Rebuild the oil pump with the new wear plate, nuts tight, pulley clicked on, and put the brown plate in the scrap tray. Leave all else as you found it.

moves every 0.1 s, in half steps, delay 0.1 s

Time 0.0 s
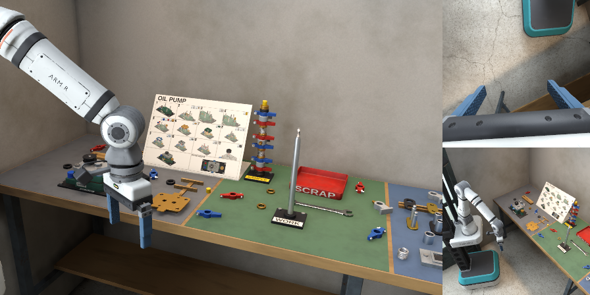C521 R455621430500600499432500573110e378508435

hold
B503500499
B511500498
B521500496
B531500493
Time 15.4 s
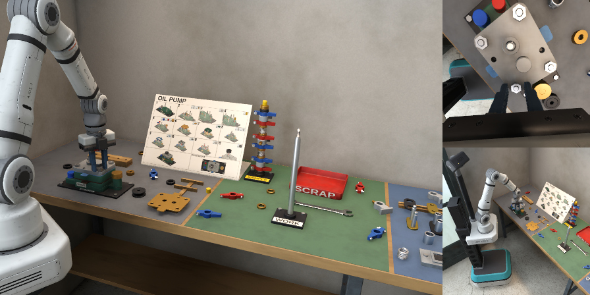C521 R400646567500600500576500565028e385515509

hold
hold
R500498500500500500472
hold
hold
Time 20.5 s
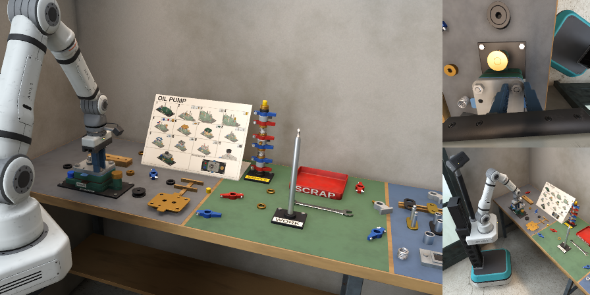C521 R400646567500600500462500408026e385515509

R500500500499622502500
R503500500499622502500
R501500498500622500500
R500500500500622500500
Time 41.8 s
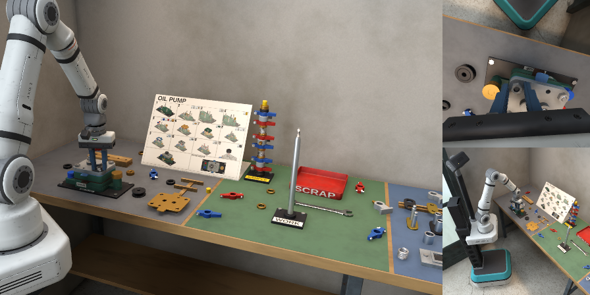C521 R400645567500600500401500512026e385515508

R500500500499622502500
R498500499500622500500
R500500500500622500500
R500500500500622500500
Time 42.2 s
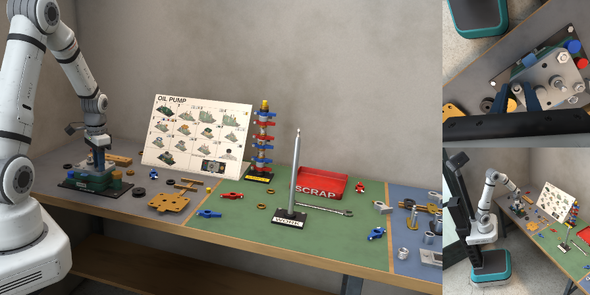C521 R400645567500600500446500584026e385515508

R500498500499622502500
R500498500499622502500
R500500500500624500500
R500500500500624500500
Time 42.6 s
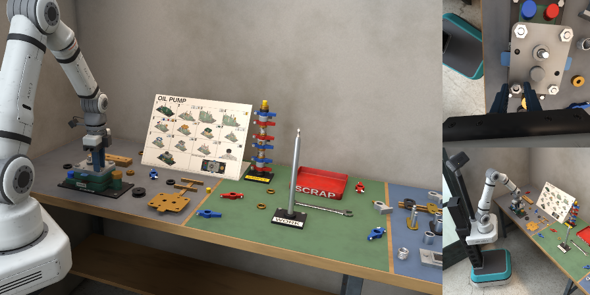C521 R400645567500600500529500596026e385515508

R498500499500614500500
R500500500500574500500
R500500500
hold
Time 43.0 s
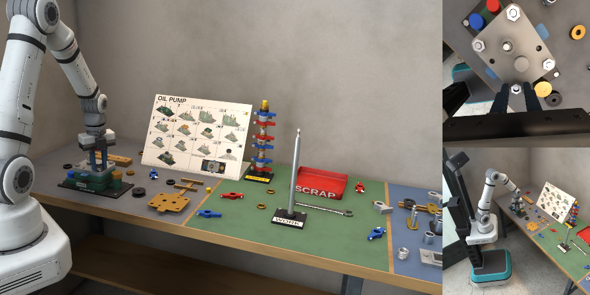C521 R400645567500600500582500558026e385515509

R500500500500500500500
hold
R500500500
R500498500500500500474
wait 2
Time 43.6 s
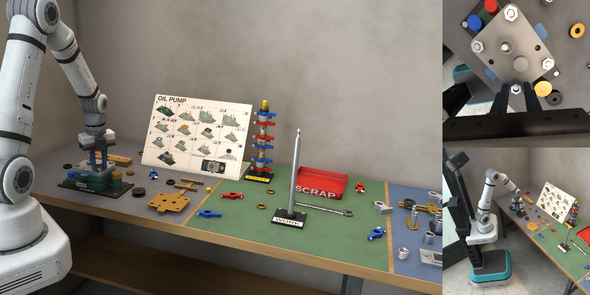C521 R400645567500600500582500557026e385515509

hold
hold
hold
R500500500500492500500
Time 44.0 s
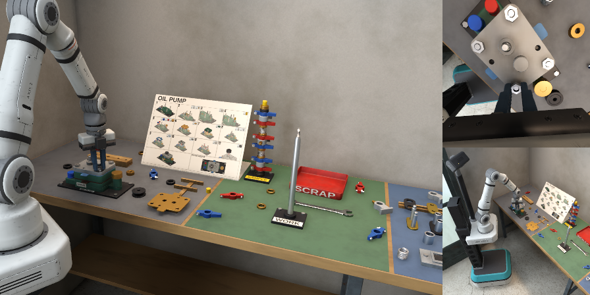C521 R400645567500600500582500557016e385515509

R500500500500454500500
R500500500500414500500
R500500500500390500500
R500500500500386500500
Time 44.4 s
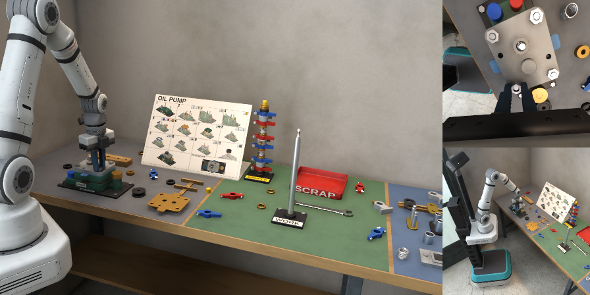C521 R400645567500600500553500585016e385515509

R500500500500386500500
R500500500500386500500
R500500500500386500500
R500500500500386500500
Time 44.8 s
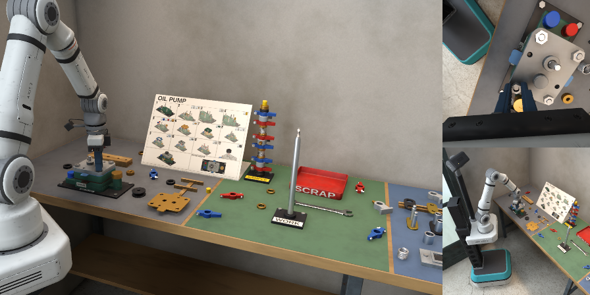C521 R400645567500600500474500597016e385515509

R500500500501384498500
R500500500503384500500
R500500500502386501500
R501500498500386500500
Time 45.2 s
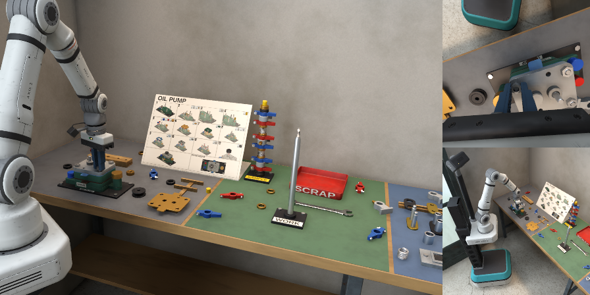C521 R400645567500600500412500547016e385515508

R501500498500386500500
R501500498500386500500
R501500498501386498500
R501500498501384498500
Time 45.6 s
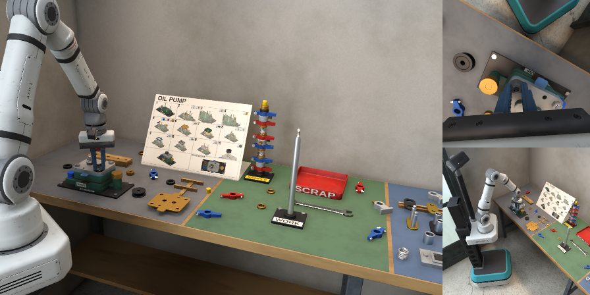C521 R399645567500600500405500469016e385515508

R501500498500384500500
R501500498500386500500
R501500498501386498500
R501500498501386498500
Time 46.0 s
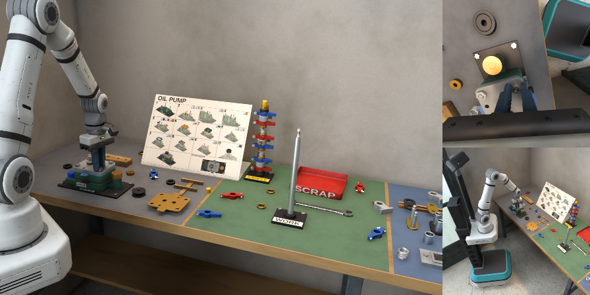C521 R399645567500600500458500409016e385515508

R501500498501386498500
R501500498501386498500
R500500500501384498500
R500500500500392500500
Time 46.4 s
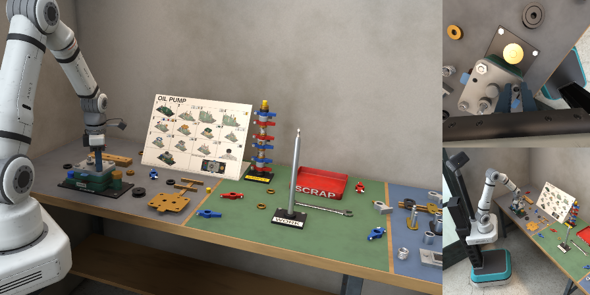C521 R400645567500600500537500407016e385515508

R500498500500430500500
R500494500
hold
hold
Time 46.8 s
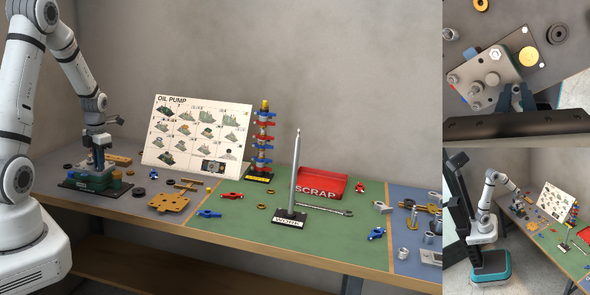C521 R400644567500600500571500430016e385514508

hold
R500486500
R501472498
R503466495500508500500
R507472493500522500500
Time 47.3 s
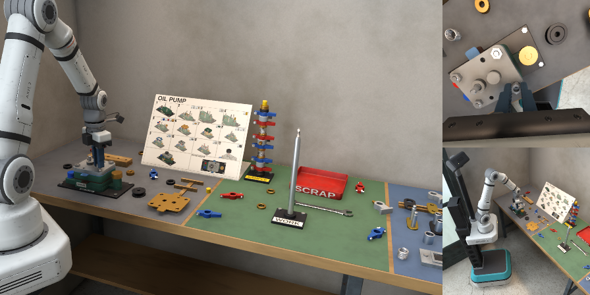C521 R400642567500600500571500430016e385513506

R514490490500542500500
R520506485500562500500
R528520478500582500500
R533526474500596500500
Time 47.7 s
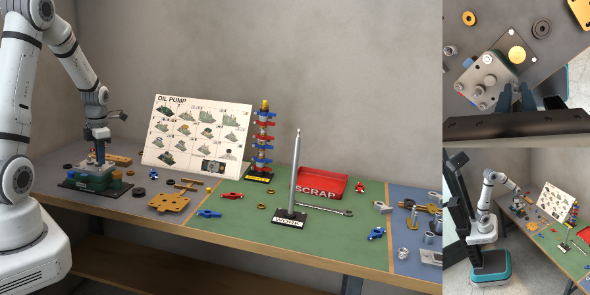C521 R402639565500600500549500413016e385512503

R534528472500602500500
R534526472500604500500
R534526472500604500500
R534526472500604500500
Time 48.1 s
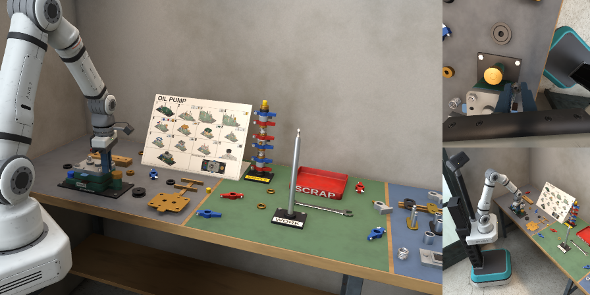C521 R409644560500600500481500402016e389513504

R534528472499604502500
R536526474500604500500
R536526474498604499500
R534526472498604499500
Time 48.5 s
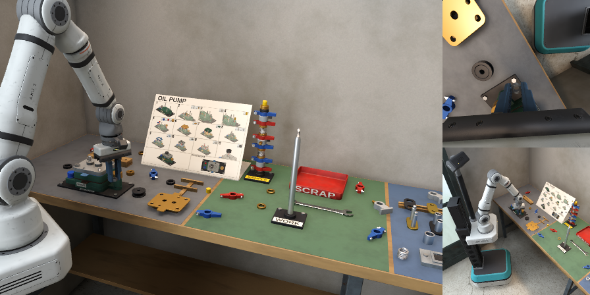C521 R416650554500600500419500441016e394514505

R530524475500596500500
R528522478500582500500
R519532484500558500500
R510546492500534500500
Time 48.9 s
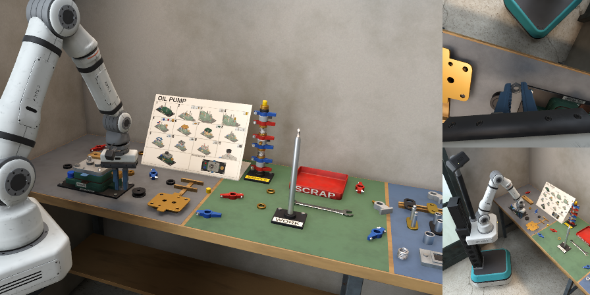C521 R423655549500600500400500505016e399516506

R505548496500514500500
R501544498500504500500
R500536500
R500528500
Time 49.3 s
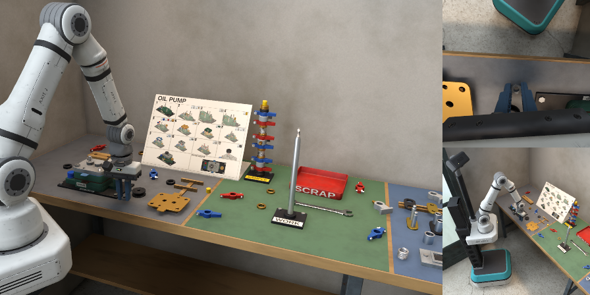C521 R424664547500600500402500520016e403521512

R500514500
hold
hold
R500506500500500500512
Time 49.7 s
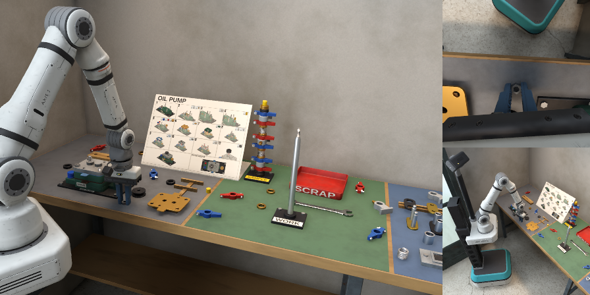C521 R424667548500600500402500520016e405523515

hold
hold
hold
R501494498
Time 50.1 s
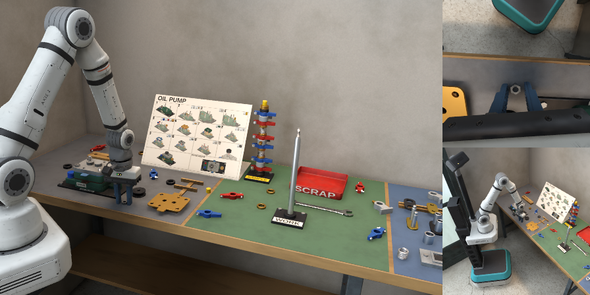C521 R424667548500600500402500521028e405523515

R501474498
R501446498
R500424500
R495412504500506500500
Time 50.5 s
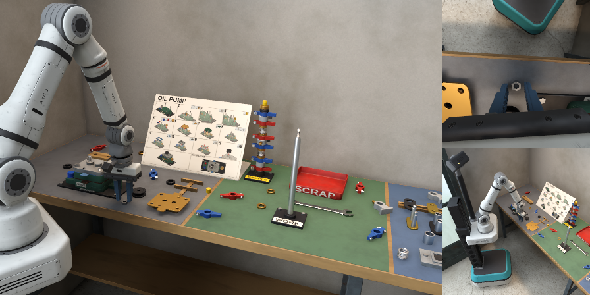C521 R424662547500600500402500520028e402520511

R487410508500516500500
R470424515500538500500
R452450527499566502500
R436474539499590502500
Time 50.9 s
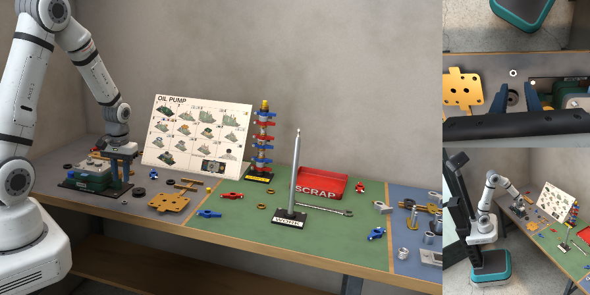C521 R421645549501600500406500533028e394512499

R430486544499602502500
R426490543500606500500
R425492545502608501500
R424492547502608501500
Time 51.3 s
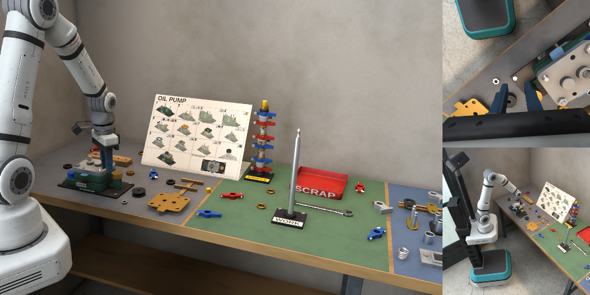C521 R407641557501600499448501585028e387511500

R423492544500610503500
R423492544500608503500
R425492545499608502500
R433492541500598500500
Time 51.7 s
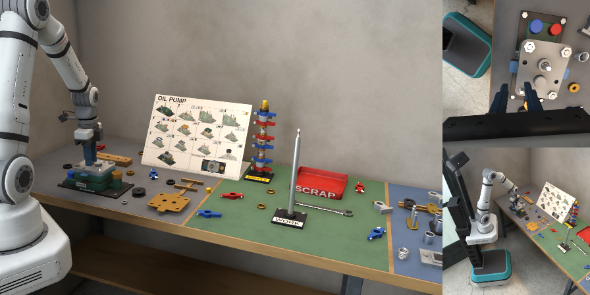C521 R392639567500600500522500598028e381512504

R444492534500584500500
R460502523502562501500
R474518516502538501500
R487534508500518500500
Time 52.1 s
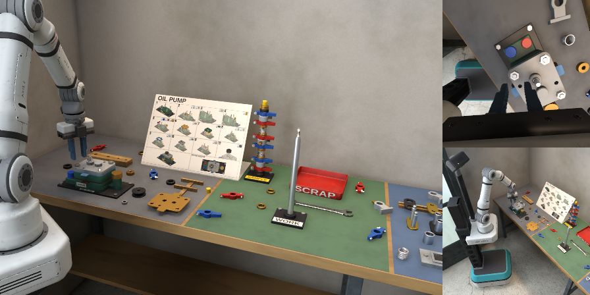C521 R380638574500600500573500568028e376514508

R496542502
R500538500502502501500
R500520500
R500504500500500500500
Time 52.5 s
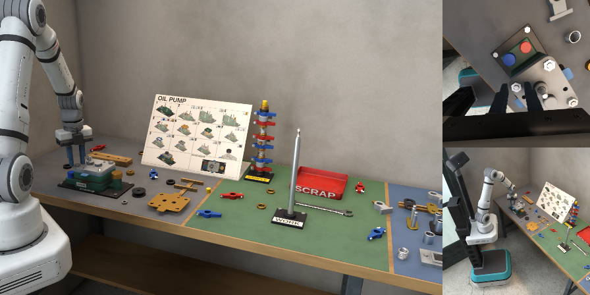C521 R378646575500600500579500562028e376517513

hold
hold
R500500500500500500472
hold
hold
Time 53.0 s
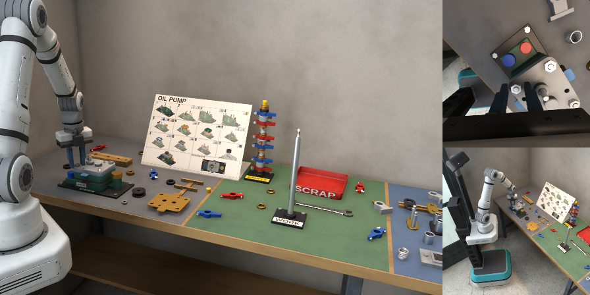C521 R378646575500600500579500562028e376517514

hold
hold
hold
R501500498500476500500
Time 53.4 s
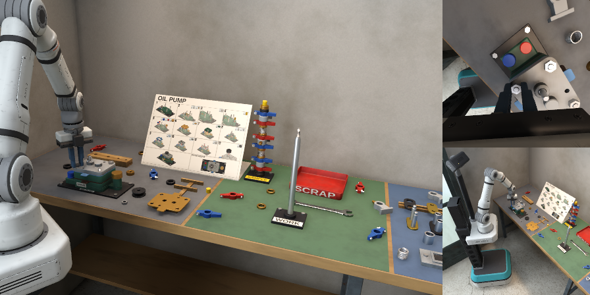C521 R378646575500600500578500562016e376517514

R500498500500432500500
R500498500500396500500
R500498500500384500500
R500498500500384500500
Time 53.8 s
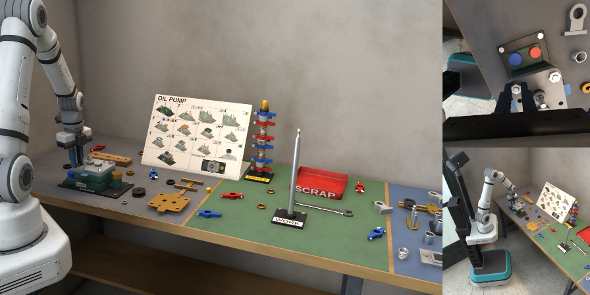C521 R378646575500600500547500588016e376517514

R500498500500384500500
R500498500500384500500
R500498500500384500500
R500498500502384501500
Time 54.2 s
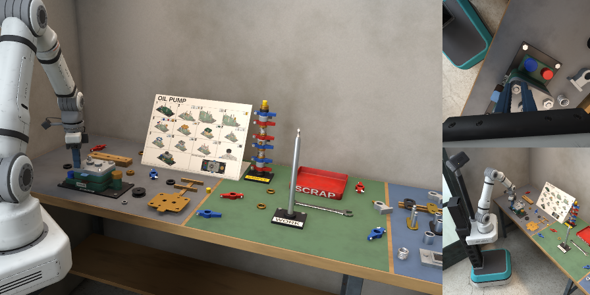C521 R378646575500600500467500594016e376517514

R500498500502384501500
R500498500502384501500
R501498498500382500500
R501498498501382498500
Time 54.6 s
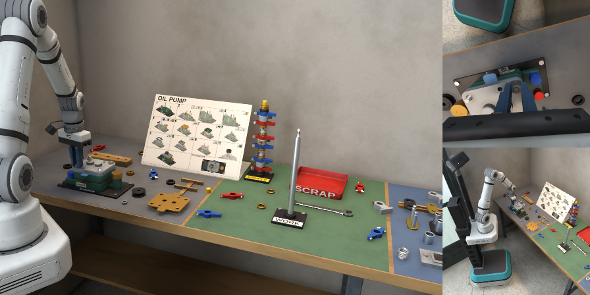C521 R378646575500600500408500540016e376517514

R501498498503384500500
R501498498502384501500
R501498498500384500500
R501498498501384498500
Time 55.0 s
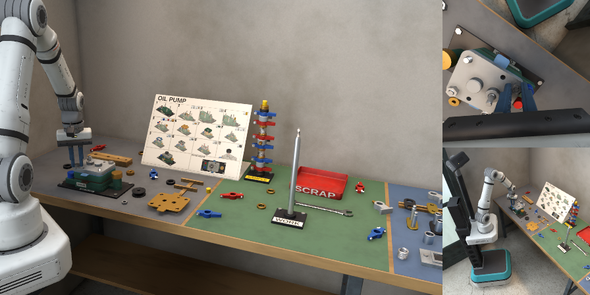C521 R378646575500600500409500459016e376517514

R501498498501384498500
R501498498501384498500
R501498498501384498500
R501498498501384498500
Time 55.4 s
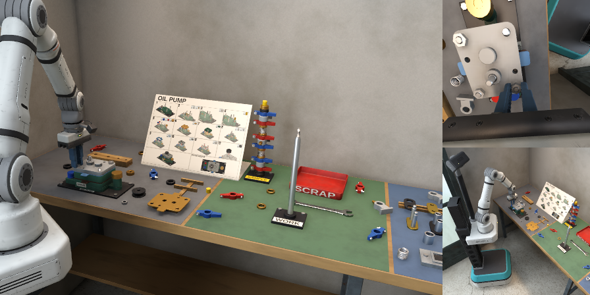C521 R378646575500600500468500405016e376517514

R501498498501382498500
R501498498501382498500
R500498500500384500500
R500498500500384500500
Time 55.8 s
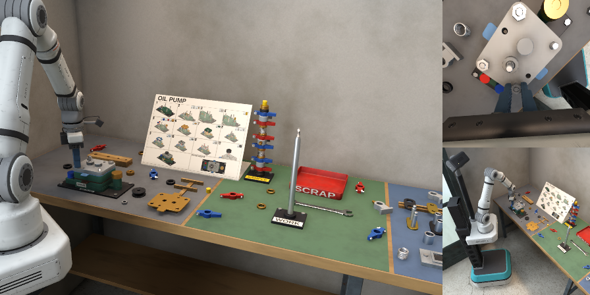C521 R378646575500600500549500413016e376517514

R500498500502384501500
R500498500502408501500
R500500500502452501500
hold
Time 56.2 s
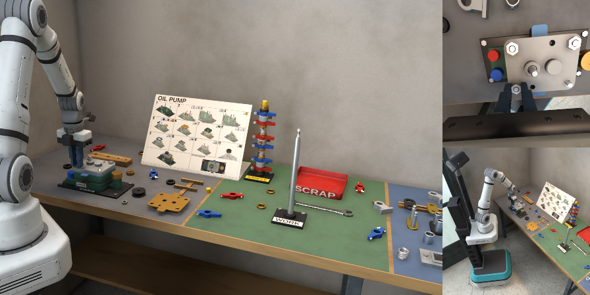C521 R378646575500600500596500471016e376517514

hold
hold
R500500500500500500510
hold
hold
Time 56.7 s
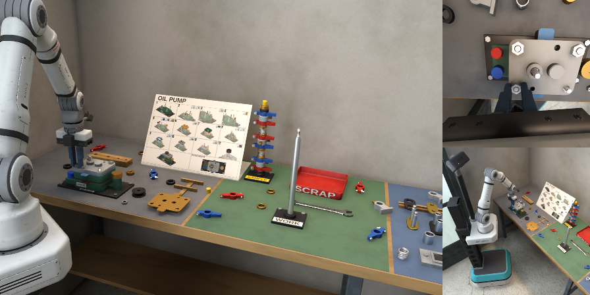C521 R378646575500600500597500477016e376517514

hold
R500498500500526500500
R500498500500572500500
R500500500500608500500
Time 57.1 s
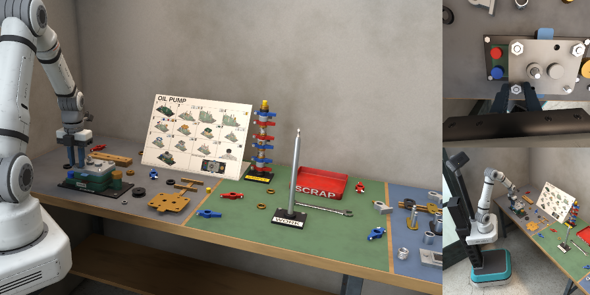C521 R378646575500600500596500471026e376517514

R501500498500622500500
R501500498500622500500
R500498500500622500500
R500500500500622500500
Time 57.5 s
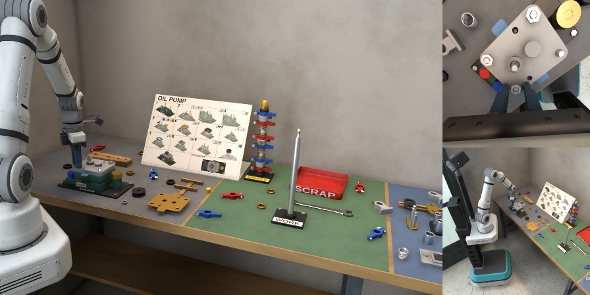C521 R378646575500600500545500411026e376517513

R500500500499622502500
R500500500499622502500
R500500500497624500500
R500500500498624499500
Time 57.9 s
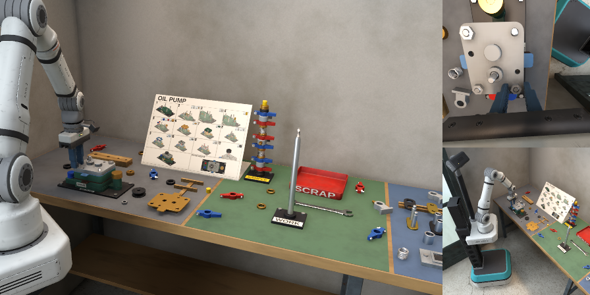C521 R378646575500600500461500408026e376517513

R500500500500622500500
R500498500500622500500
R500498500499622502500
R500500500500622500500
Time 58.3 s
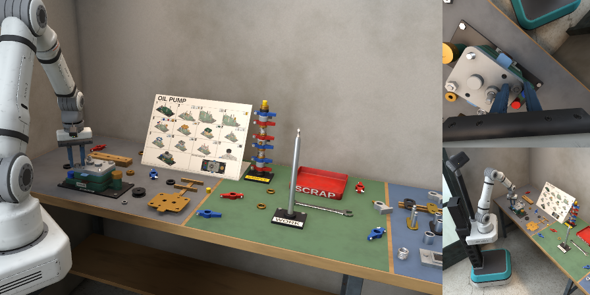C521 R378646575500600500404500471026e376517513

R500500500500622500500
R498500499500622500500
R500500500499624502500
R500500500499624502500
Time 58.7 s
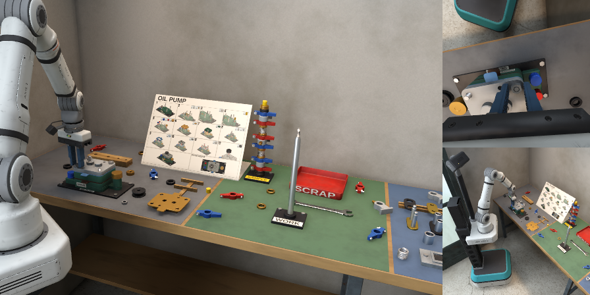C521 R378646575500600500416500554026e376517513

R500500500500622500500
R500500500500622500500
R500498500500622500500
R500498500499622502500
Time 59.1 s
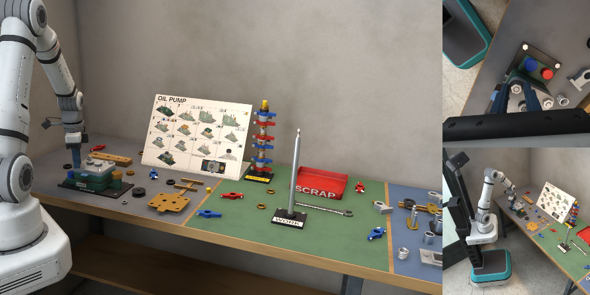C521 R378646575500600500488500599026e376517514

R498500499499622502500
R500500500500598500500
R500500500500550500500
R500500500500514500500
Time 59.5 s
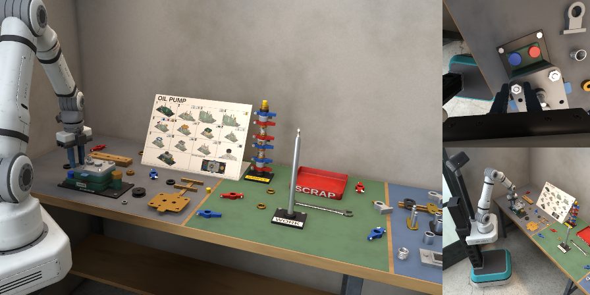C521 R378646575500600500564500577026e376517514

hold
hold
R500498500500500500474
hold
